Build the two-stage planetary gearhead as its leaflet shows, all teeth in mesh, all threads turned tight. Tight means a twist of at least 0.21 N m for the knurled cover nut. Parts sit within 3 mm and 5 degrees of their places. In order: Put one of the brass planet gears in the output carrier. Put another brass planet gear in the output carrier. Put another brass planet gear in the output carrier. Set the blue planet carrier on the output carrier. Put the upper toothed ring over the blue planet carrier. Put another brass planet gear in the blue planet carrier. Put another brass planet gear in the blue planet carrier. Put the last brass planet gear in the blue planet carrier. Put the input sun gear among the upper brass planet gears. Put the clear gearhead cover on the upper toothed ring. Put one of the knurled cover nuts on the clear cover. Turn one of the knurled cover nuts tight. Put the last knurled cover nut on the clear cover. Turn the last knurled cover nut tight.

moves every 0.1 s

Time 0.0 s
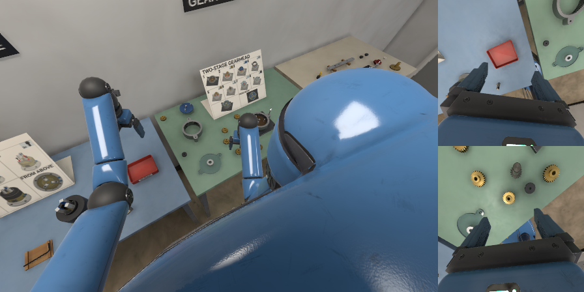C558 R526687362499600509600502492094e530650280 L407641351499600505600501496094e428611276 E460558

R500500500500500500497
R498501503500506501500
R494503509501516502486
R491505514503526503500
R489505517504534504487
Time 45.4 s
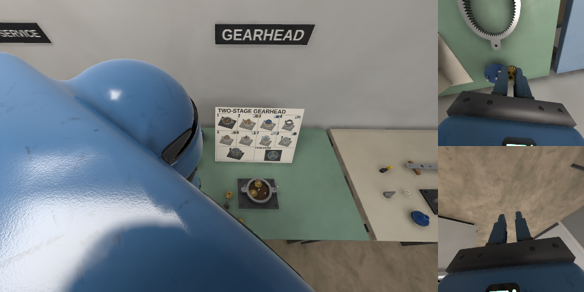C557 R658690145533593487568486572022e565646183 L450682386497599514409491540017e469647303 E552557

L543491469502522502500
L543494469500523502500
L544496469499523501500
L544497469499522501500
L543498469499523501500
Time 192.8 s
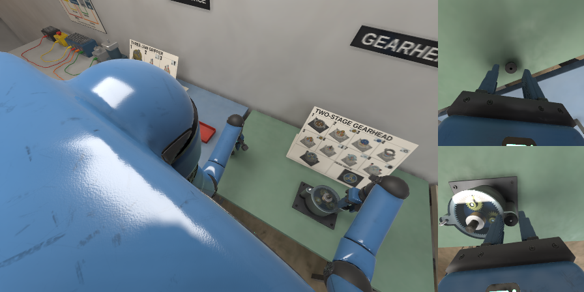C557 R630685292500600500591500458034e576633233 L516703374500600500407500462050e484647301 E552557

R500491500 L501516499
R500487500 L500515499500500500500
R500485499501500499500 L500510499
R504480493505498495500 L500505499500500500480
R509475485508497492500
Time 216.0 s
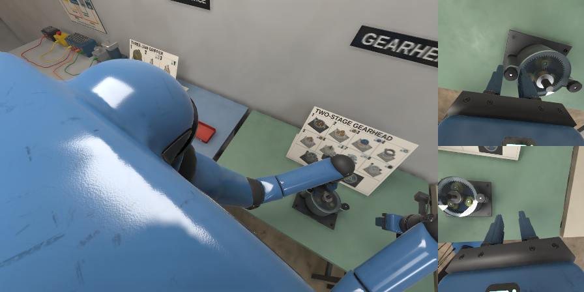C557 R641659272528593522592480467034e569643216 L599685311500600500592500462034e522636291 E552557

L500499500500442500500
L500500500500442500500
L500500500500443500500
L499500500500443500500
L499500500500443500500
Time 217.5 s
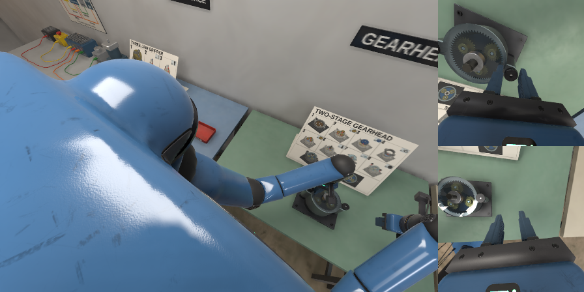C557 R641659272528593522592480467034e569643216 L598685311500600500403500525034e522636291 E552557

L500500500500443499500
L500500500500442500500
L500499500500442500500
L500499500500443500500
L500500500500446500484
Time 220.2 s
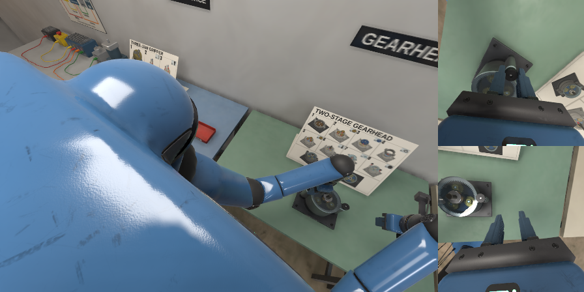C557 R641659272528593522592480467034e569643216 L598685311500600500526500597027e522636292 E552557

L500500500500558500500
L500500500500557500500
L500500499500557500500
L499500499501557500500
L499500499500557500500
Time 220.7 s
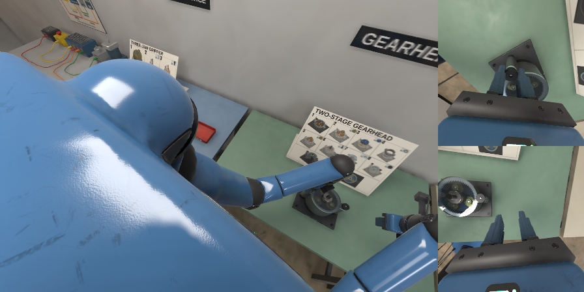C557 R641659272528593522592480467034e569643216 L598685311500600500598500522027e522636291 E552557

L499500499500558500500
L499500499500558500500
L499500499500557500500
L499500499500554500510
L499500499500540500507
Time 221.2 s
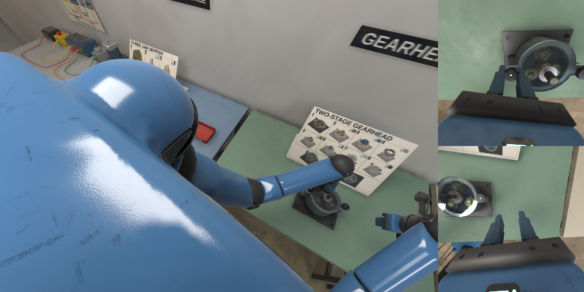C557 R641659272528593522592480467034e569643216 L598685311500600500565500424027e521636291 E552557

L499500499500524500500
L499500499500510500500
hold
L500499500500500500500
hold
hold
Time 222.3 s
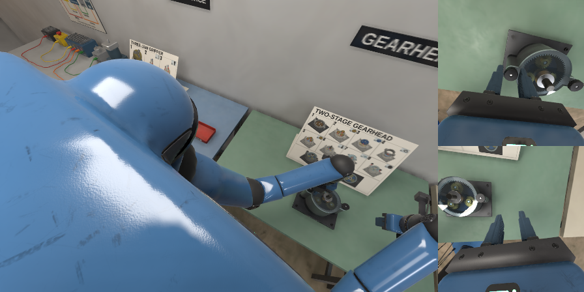C557 R641659272528593522592480467034e569643216 L598685311500600500591500459034e522636291 E552557

L500500500500446500500
L500499500500445500500
L500499500500445500500
L500500500500445500500
L499500500500446500500
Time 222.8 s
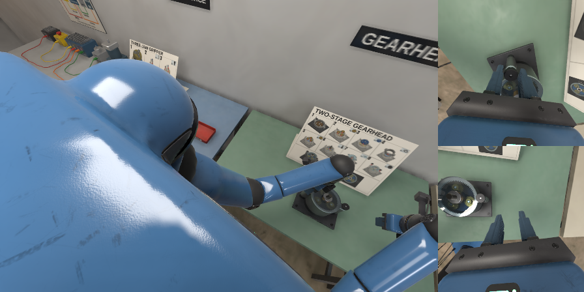C557 R641659272528593522592480467034e569643216 L599685311500600500581500558034e522636291 E552557

L499500500500446500500
L500500500500445500500
L500499500500445500500
L500499500500446500500
L500500500500446500500
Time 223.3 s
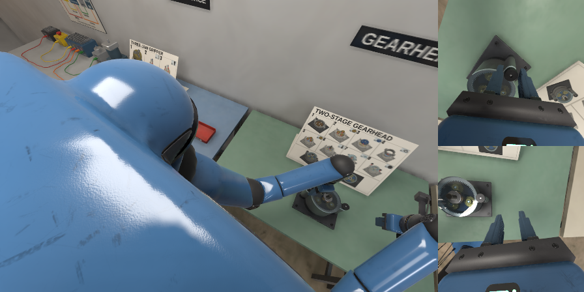C557 R641659272528593522592480467034e569643216 L598685311500600500491500600034e521636291 E552557

L500500500500445500500
L500500500500445500500
L500500500500446500500
L499499500500446499500
L499499500500445499500
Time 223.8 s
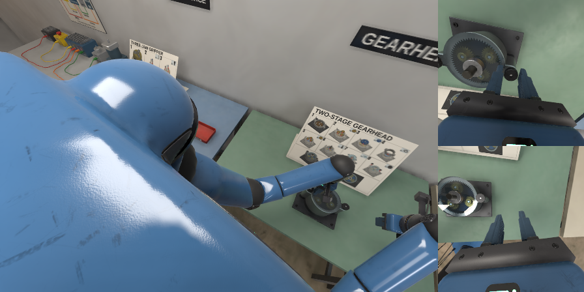C557 R641659272528593522592480467034e569643216 L598685311500600501410500543034e521636291 E552557

L500500500499445500500
L500500500499446500500
L500500500500446500500
L500500499500445500500
L500499499500445500500
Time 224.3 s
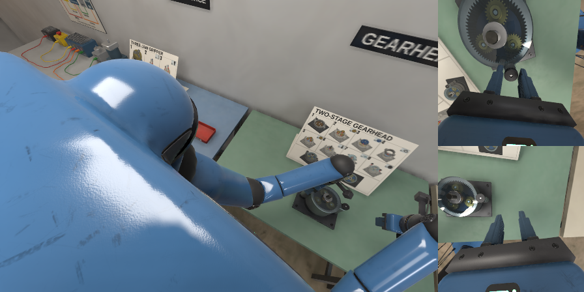C557 R641659272528593522592480467034e569643216 L599685311500600500418500443034e522636291 E552557

L499499500500446500500
L500500500500449500466
L500500500500462500500
L500499500500477500500
L500500500500490500500
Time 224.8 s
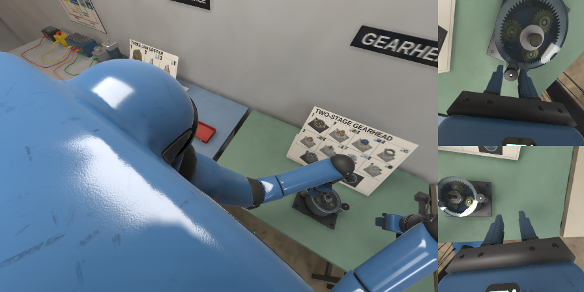C557 R641659272528593522592480467034e569643216 L599685311500600500474500403031e522636292 E552557

hold
hold
hold
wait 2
L500500500501522500500
L500500500501545500500
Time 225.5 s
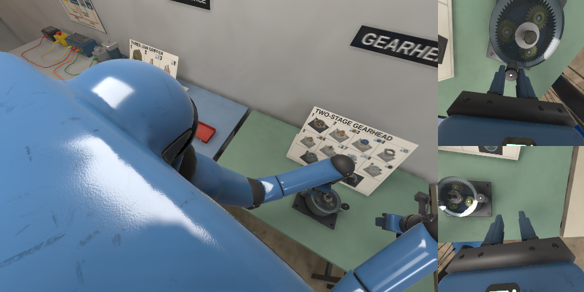C557 R641659272528593522592480467034e569643216 L599685311500600500453500412026e522636292 E552557

L499500500500553500500
L499500500500553500500
L500500500500554500500
L500500500500554500500
L500500500500553500500
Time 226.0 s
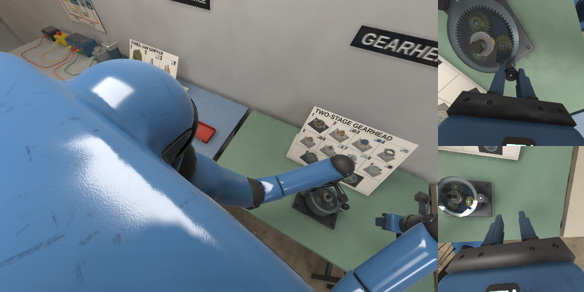C557 R641659272528593522592480467034e569643216 L599685311500600500400500494026e522636292 E552557

L500500500500553500500
L500500500500554500500
L500500500500554500500
L500499500500554500500
L500499500500553500500
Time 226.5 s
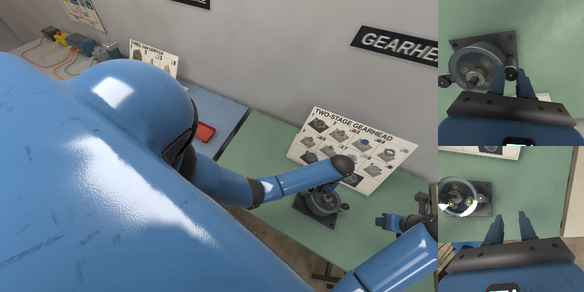C557 R641659272528593522592480467034e569643216 L598685311500600500443500582026e522636291 E552557

L500499500500553500500
L500499500500554500500
L500499500500554500500
L500499500500553500500
L500499500500553500500
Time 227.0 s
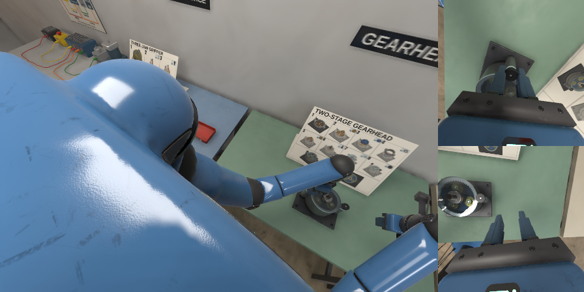C557 R641659272528593522592480467034e569643216 L598685311500600500540500592026e521636291 E552557

L500499500500554500500
L500499500501554500500
L500499500501552500500
L500499500500542500500
L500499500500532500500
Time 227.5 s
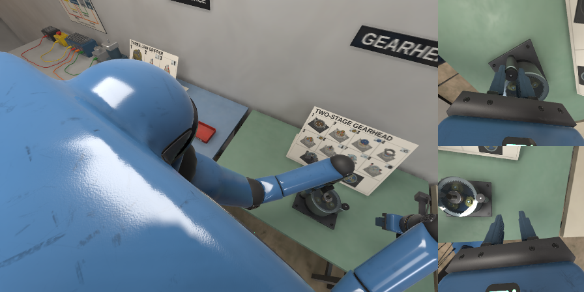C557 R641659272528593522592480467034e569643216 L598685311500600500595500531026e522636291 E552557

L500499500500528500500
L500499500500527500500
L500499500500527500500
L500499499500527500500
L500499499500528500500
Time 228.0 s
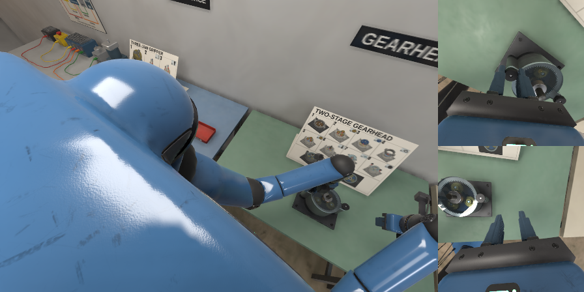C557 R641659272528593522592480467034e569643216 L598685311500600500597500478027e522636291 E552557

L499499500500528500500
L500499500500528499500
L500499500500526500500
L499500500500516500500
hold
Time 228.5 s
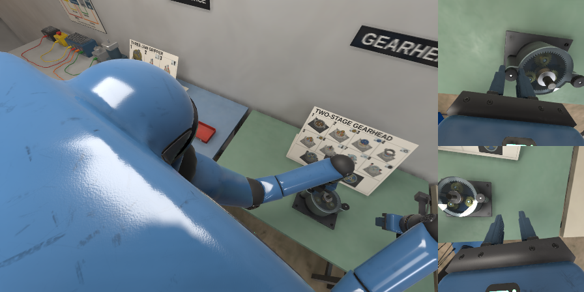C557 R641659272528593522592480467034e569643216 L598685311500600500581500442026e521636291 E552557

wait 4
L498500499
hold
hold
hold
L498500499500508500500
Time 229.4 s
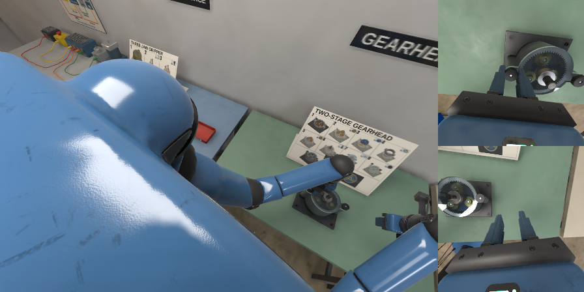C557 R641659272528593522592480467034e569643216 L598685311500600500581500442026e521636291 E552557

L498500499500515500500
L498500500500518501500
L499500500500518501500
L499499500500512500500
hold
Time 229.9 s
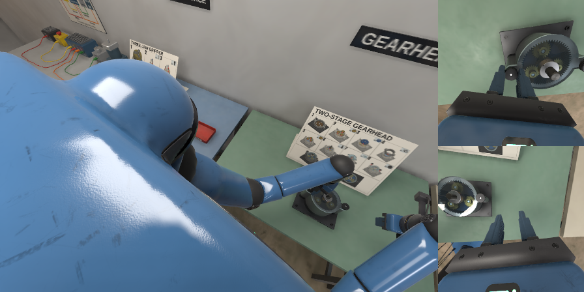C557 R641659272528593522592480467034e569643216 L598685311500600500564500423027e521636291 E552557

hold
hold
L499499501500501500510
L500499501500501500507
hold
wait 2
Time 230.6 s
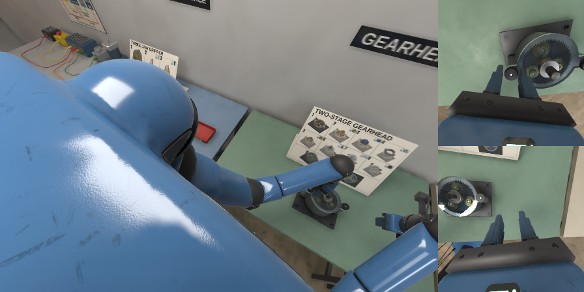C557 R641659272528593522592480467034e569643216 L598685311500600500563500422035e521636292 E552557

L499500500500500500500
hold
L500500499
hold
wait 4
L500499500
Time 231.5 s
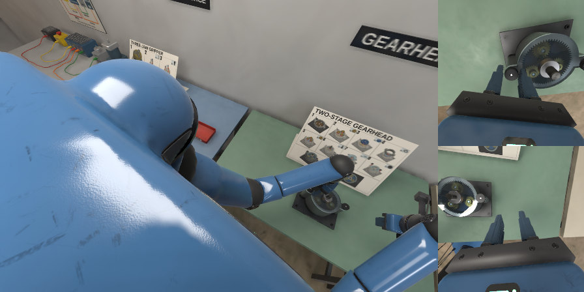C557 R641659272528593522592480467034e569643216 L598685311500600500563500422034e521636291 E552557

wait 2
L500500500
hold
R498500499500500501510 L500499500
R490503492497500503500 L500495500
R479508483495500506540 L500491500
R467512475494500508540 L500488499
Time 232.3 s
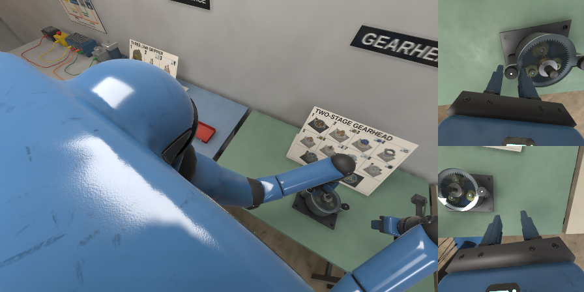C557 R636661268524595518593483468048e567644215 L598683311500600500563500422034e521636291 E552557

R459514469494500507540 L498486498501500499509
R458514468498500502532 L493485495502500492500
R462513470502500498500 L485486491503499485537
R470509477504500496500 L474489484503499483500
R479506485504500495500 L464492478503499485540
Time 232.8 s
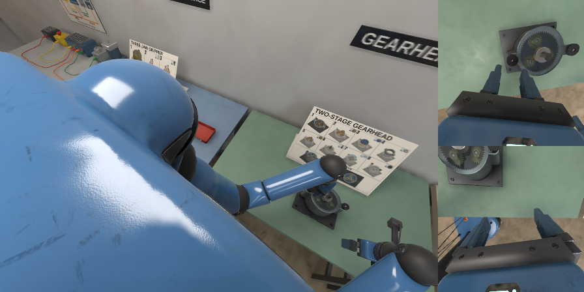C557 R616668253522596517593485468094e548650200 L592676307518598504563492423048e508643287 E552557

R488504491 L457497475501498492540
R495503495 L455502474499498498532
R499502499500500500500 L459506476498498499500
L465508479498499498500
R500500500 L475509485499499497500
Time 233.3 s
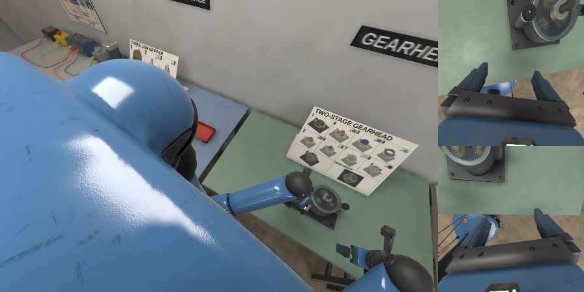C557 R613670250525595519593483467094e542650196 L572676295527596505564486425094e481650280 E552557

L485508491500500497500
L492506496500500498500
L497504498
L500502499500500499500
hold
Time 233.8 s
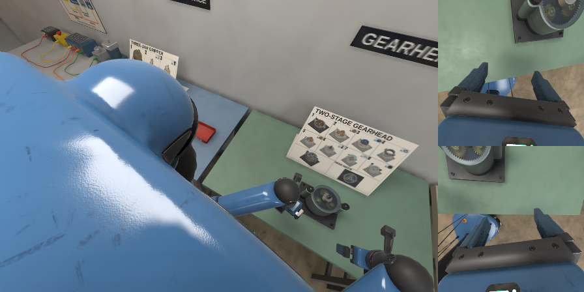C557 R613669250525595519593483467094e543650196 L566680292531595504564483425094e473650279 E552557

hold
hold
hold
hold
hold
